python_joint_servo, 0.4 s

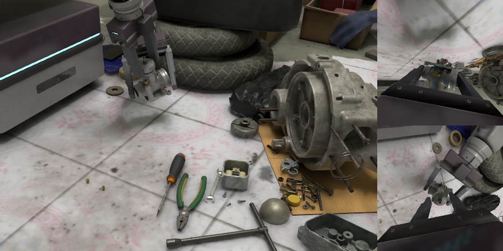R joints -21 59 90 42 28 168, 455 55 180, 2 35 -94, 7 93 35, 54. L joints 10 85 109 129 67 152, 464 71 109, 58 -62 -53, 80 55 22, 94. Torso joints 41. Camera 986 -717 598, -40 75 -53, 87 49 3
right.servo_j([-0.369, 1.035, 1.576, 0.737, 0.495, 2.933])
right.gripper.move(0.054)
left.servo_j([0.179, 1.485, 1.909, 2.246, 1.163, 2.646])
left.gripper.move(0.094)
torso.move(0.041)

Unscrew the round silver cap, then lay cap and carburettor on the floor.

right.servo_j([-0.369, 1.032, 1.583, 0.743, 0.489, 2.924])
right.gripper.move(0.015)
left.servo_j([0.181, 1.483, 1.912, 2.245, 1.164, 2.645])
left.gripper.move(0.084)
